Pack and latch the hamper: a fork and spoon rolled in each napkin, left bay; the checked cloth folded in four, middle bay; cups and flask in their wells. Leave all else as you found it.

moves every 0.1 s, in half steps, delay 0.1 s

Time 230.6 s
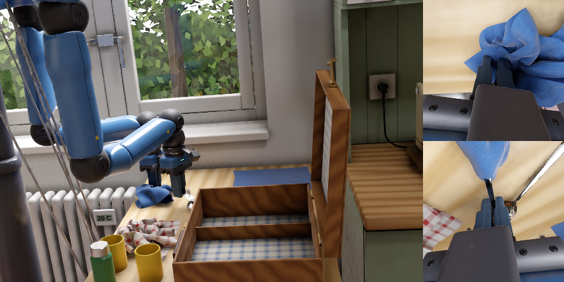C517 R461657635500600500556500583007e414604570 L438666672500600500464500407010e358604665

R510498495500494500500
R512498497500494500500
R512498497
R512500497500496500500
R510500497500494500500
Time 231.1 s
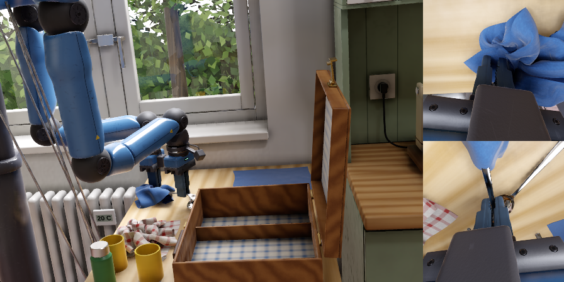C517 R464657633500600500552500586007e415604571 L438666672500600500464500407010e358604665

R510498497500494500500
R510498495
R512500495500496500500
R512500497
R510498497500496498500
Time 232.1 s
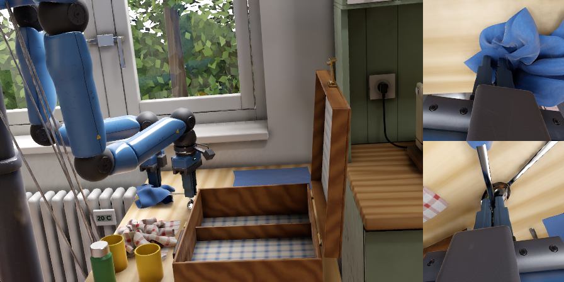C517 R470657631500600500545500589007e416604572 L438666672500600500464500407010e358604665

R510500497500498500500
R510500497500498500500
R512498497
R512498497500496500500
R510500497
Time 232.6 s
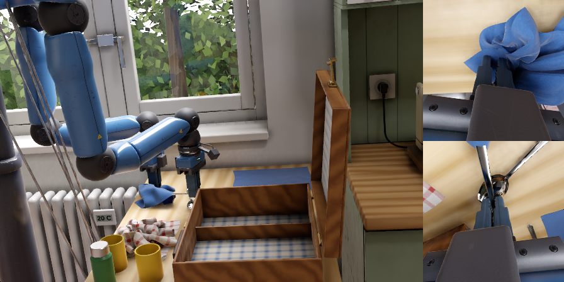C517 R473657630500600500543500590007e417604573 L438666672500600500464500407010e358604665

R510500497
R512500497500498500500
R512500497
R510500497500498500500
R510498497500498498500
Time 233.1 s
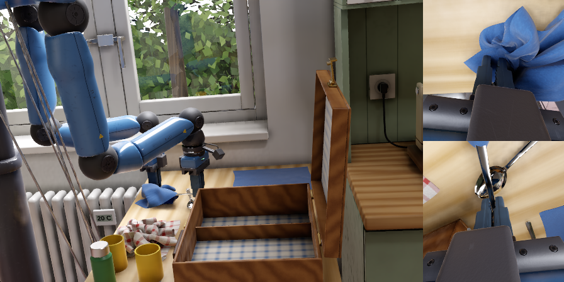C517 R476657630499600500540500592007e419604574 L438666672500600500464500407010e358604665

R512498497500496498500
R512500497
R512500497498498500500
R512498499
R512498499500498500500
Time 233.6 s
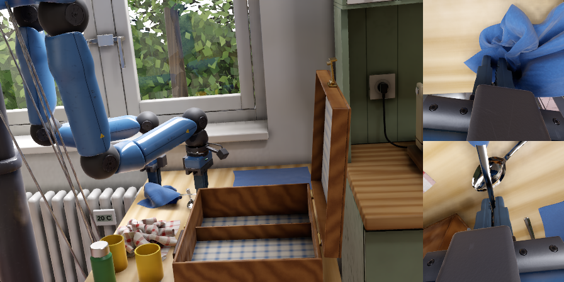C517 R479657629500600500538500593007e420604575 L438666672500600500464500407010e358604665

R510500497
R510500497500498500500
R512500497
R512500497500498500500
R512498497
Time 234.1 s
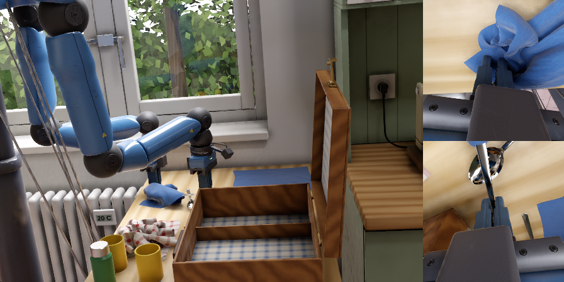C517 R482657628500600500536500593007e421604576 L438666672500600500464500407010e358604665

R512498497500498500500
R512500497
R512500497500498500500
R510498497
R510498497
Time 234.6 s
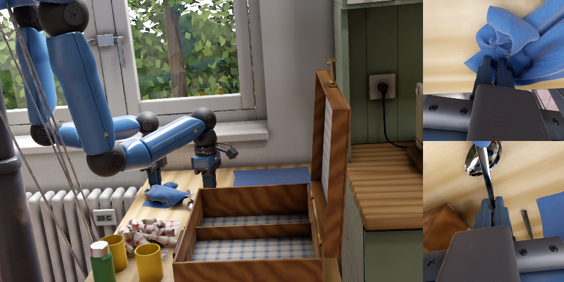C517 R485657627500600500535500594007e423604577 L438666672500600500464500407010e358604665

R506500500
hold
hold
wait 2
R500498500 L498500500
R506492505500506500500 L498488502
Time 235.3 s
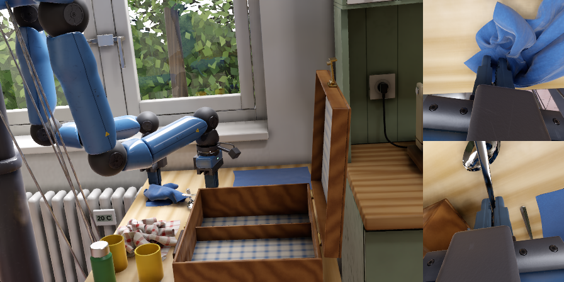C517 R486657627500600500535500594007e424604577 L438666672500600500464500407010e358604665

R515484511500516500500 L498472502500500498500
R524476518500524500500 L500458504500500494500
R528474522500530500500 L498450504501498494500
R528476526500534500500 L500454506501496494500
R526480526500534500500 L503464510501496494500
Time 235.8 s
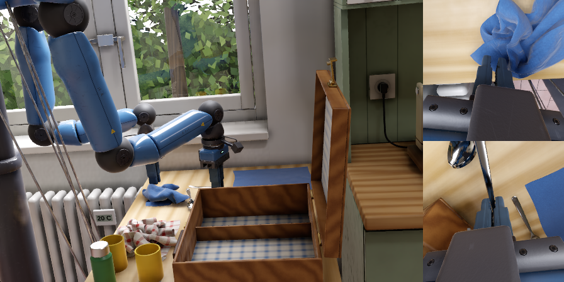C517 R491652631500600500550500587007e429602581 L437658673503600500465501406010e356604665

R522484526500534500500 L505472514501496494500
R520486528500534500500 L505474518501494494500
R520486528500534498500 L506476520501494494500
R520488526500534498500 L506478520501494494500
R518490529500532500500 L506480522501494494500
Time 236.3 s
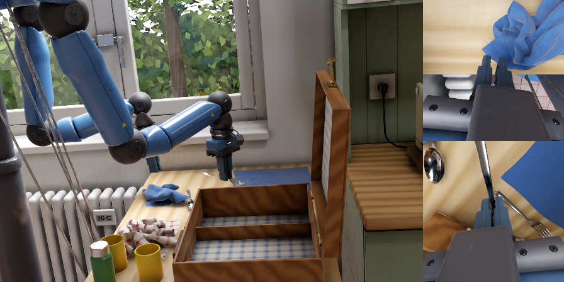C517 R497648638500600500575500566007e436600588 L439650677509600501470504405010e355604664

R518490529500532500500 L506482522504494496500
R520490528500534500500 L506482520504494496500
R520492528502534500500 L505484518502492496500
R523492530502534500500 L505486518500492496500
R523492530500534500500 L505484518500492496500
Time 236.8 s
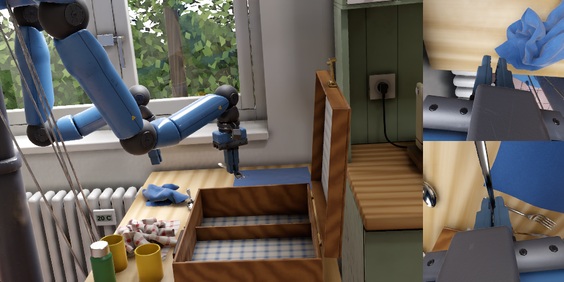C517 R503645646500600500592500538007e443596594 L440645683514599504476507403010e356604664

R523494530500534500500 L503486516500490496500
R523494530500532500500 L503488516500490496500
R525494532500532500500 L505488516500490496500
R525494532500532500500 L505490516500488498500
R518496525500526500500 L503494512500490498500
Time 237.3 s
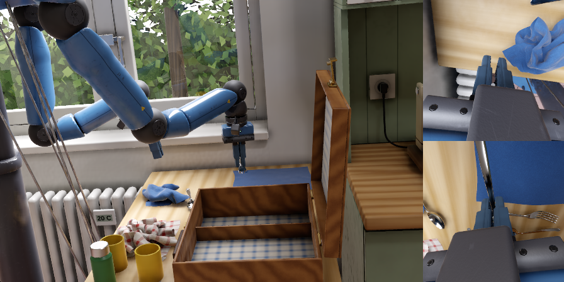C517 R509644654500600500600500507007e450591602 L442641687517598505485507401010e357604663

R511498515500516498500 L502496506500494498500
R504498506502508498500
hold
R500498498500500500500 L498498500
R500500500
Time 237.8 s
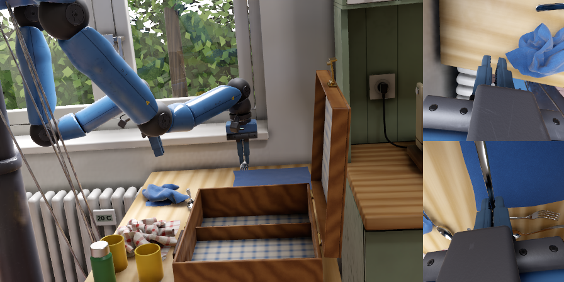C517 R512643658501600500600500493007e453588604 L442640689518598505490507401010e358604664

L500500500
R500500500 L500502500
R500510500e502510500 L500510500e502510500
R500526498e502526500 L500526500e502526500
R500540500e500538500 L500540500e500538500
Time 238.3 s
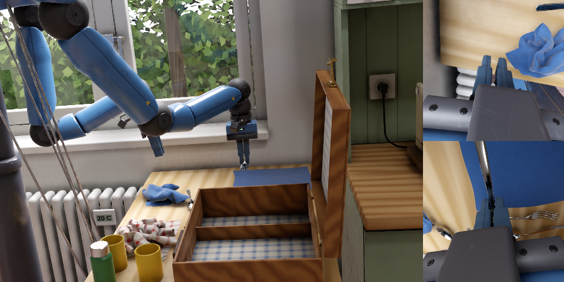C517 R513645658500600500600500493007e453588605 L442641689518598505490507401010e358605664

R500546500e500540500 L500546500e498542500
R500544500e500540500 L500546500e498540500
R500538500e500540500 L500538500e500540500
R500522500e502534500 L498522498e504536502
hold
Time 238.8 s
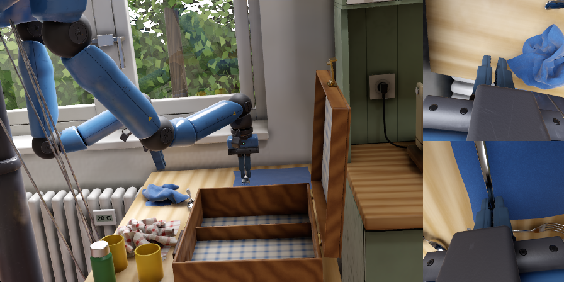C517 R513656658500600500600500493007e453599605 L442653689518598505490507401010e358616663

L500500500
hold
hold
hold
R506502505500502502500
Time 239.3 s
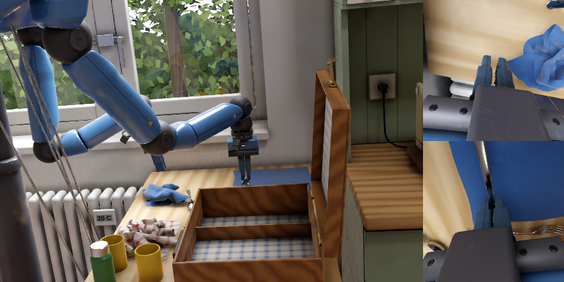C517 R513657658500600500600500493007e453601605 L442654689518598506490507401010e358618664

R517502513
R530502520500504500500
R538506523500506500500
R542510525
R542514525
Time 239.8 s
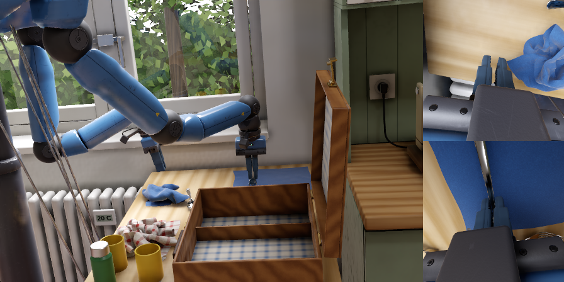C517 R520659663499600500599501490007e459595609 L442654689518598506490507401010e358618664

R536520523
R530524518
R517524509
R504520502
R498512498
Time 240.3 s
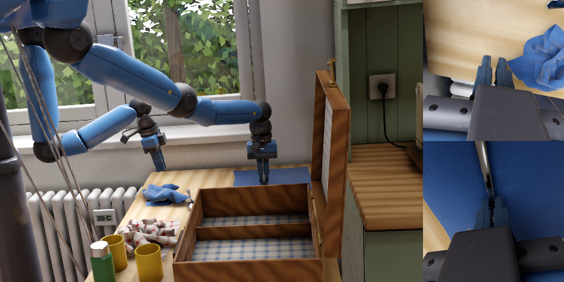C517 R527665667499600500599501490007e470580618 L442654689518598505490507401010e358618664

hold
hold
hold
R500500500500500500515
hold
hold
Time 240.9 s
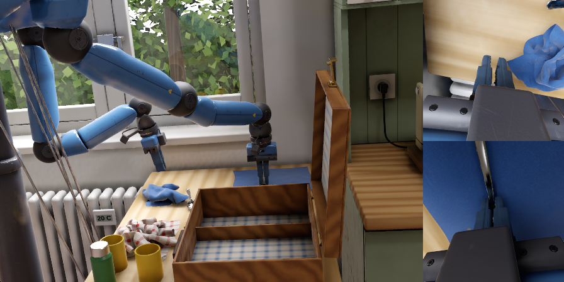C517 R527666667499600500599501490007e471579618 L442654689518598505490507401010e358618664

hold
hold
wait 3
R498480500
R492460499498502498500
R475458490498500498500
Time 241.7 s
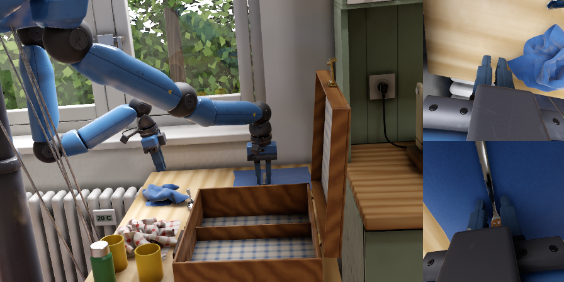C517 R527664667500600500599501490022e470581617 L442654689518598505490507401010e358618664

R456464484500496500500
R444470479
R429480472500494500500
R417490467500490502500
R411494465498490502500
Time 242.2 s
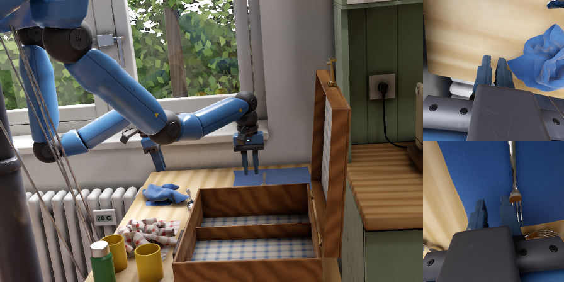C517 R515655663501600500600499492022e456598608 L442654689518598505490507401010e358618664

R411496463498490500500
R411498463500490500500
R411500465500488502500
R411500469498488502500
R411502473498490502500
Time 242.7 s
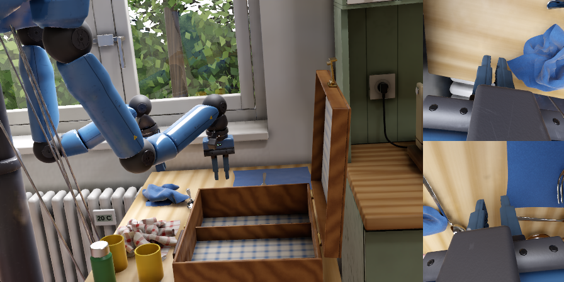C517 R491653653501600500600499502022e438611596 L442654689518598505490507401010e358618664

R410510475500490502500
R416514481500490500500
R437514487
R461510493500496502500
R484506497
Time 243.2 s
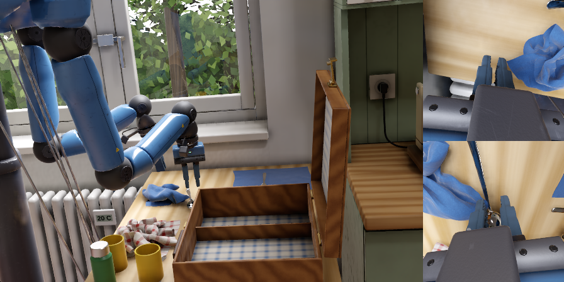C517 R469656647501600500599499511022e424616584 L442654689518598505490507401010e358618664

hold
hold
hold
R499506506504500500500
R499514514510500499500
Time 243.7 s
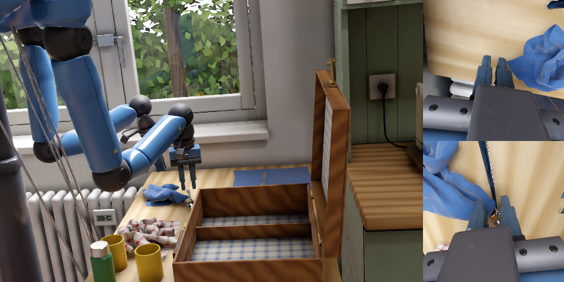C517 R467657647500600500599500512022e423617583 L442654689518598505490507401010e358618664

R499528516514500501500
R499536514512500501500
R499530506508500501500
R500520502
hold
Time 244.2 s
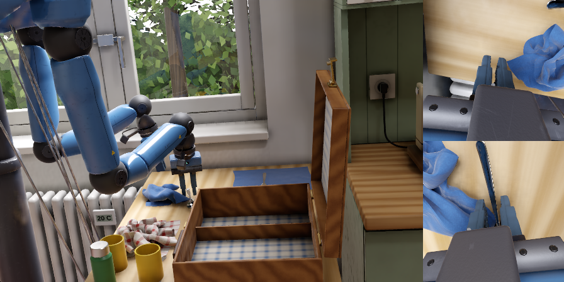C517 R467664650499600509599500512022e422617581 L442654689518598505490507401010e358618664

R500502500
hold
hold
R500500500500500500478
hold
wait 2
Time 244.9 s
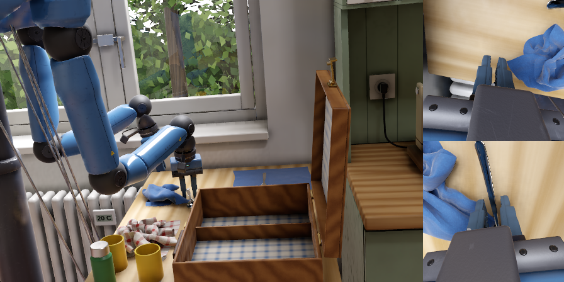C517 R467665651499600510599500512021e421617580 L442654689518598505490507401010e358618664

hold
hold
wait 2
R502480500
R510462503502500502500
R539456511
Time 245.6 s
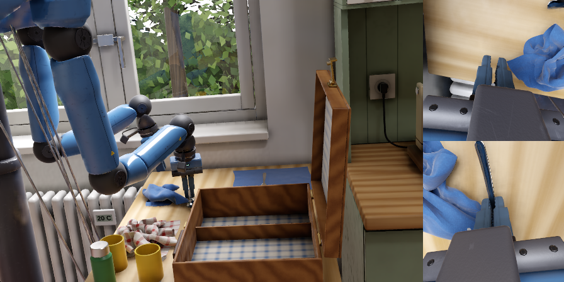C517 R467663651499600510599500512007e422617580 L442654689518598505490507401010e358618664

R566462519500504500500
R582474525500508500500
R587486529500508500500
R587492531500508500500
R587496533500510498500
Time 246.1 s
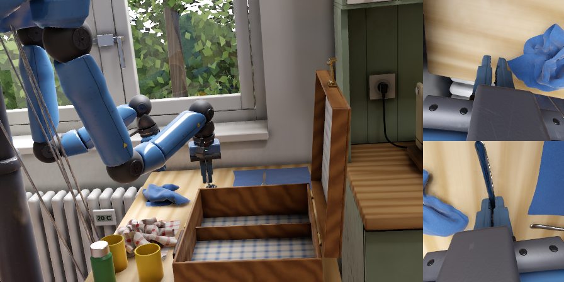C517 R484655656498599511600501507007e433613591 L442654689518598506490507401010e358618664

R587498535500510498500
R585498537500510498500
R585498537500512498500
R583500537500512498500
R583506535500510498500
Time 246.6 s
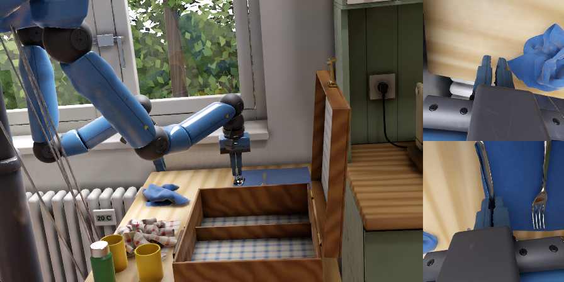C517 R508655666500599510600501498007e451603604 L442654689518598506490507401010e358618664

R581512531500510498500
R562514521502508500500
R539512513
R517508507500502498500
hold
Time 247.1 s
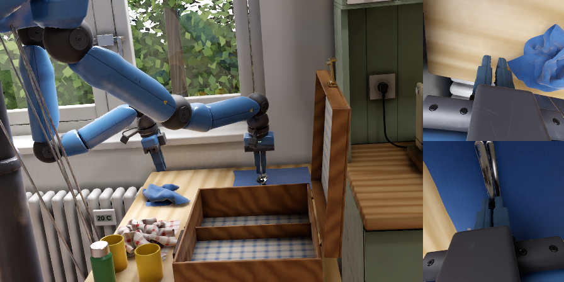C517 R527658672500599511600501490007e467586615 L442654689518598506490507401010e358618664

hold
hold
R500514500
R500528500500502500500
R500520500
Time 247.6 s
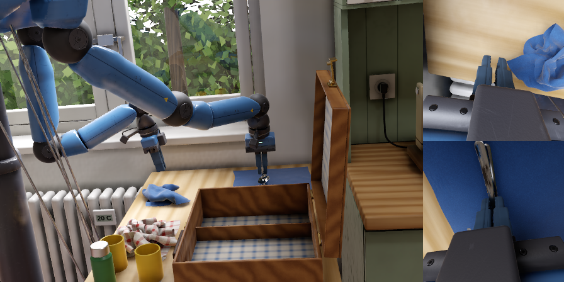C517 R527659673501599510599500490007e467585615 L442654689518598506490507401010e358618664

hold
R500498500
hold
R500500500
hold
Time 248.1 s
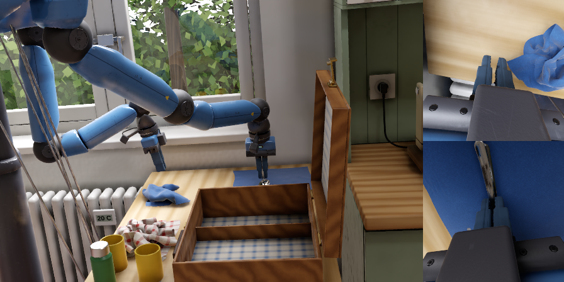C517 R527662673501599511599500489007e468584616 L442654689518598505490507401010e358618664

R502502500
R500504500
R500506500
hold
R500502500
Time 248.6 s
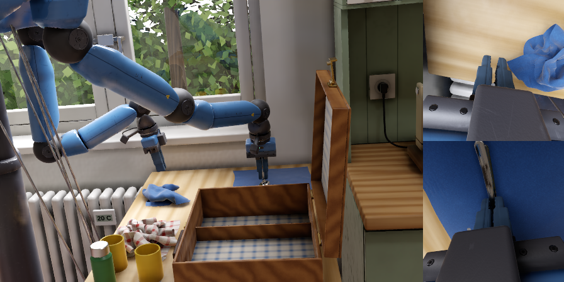C517 R527663673501599511599500489007e468583616 L442654689518598505490507401010e358618664

hold
hold
hold
R500500500500500502513
hold
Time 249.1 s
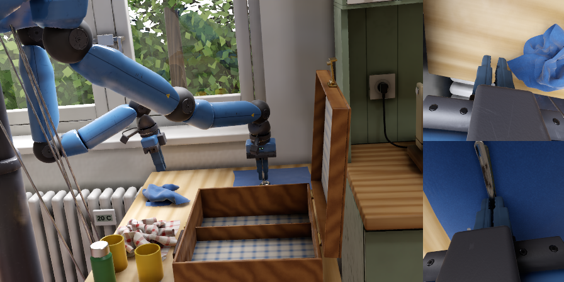C517 R527664673501599510599500489007e469582617 L442654689518598505490507401010e358618664

R500500500500500500500
hold
hold
hold
hold
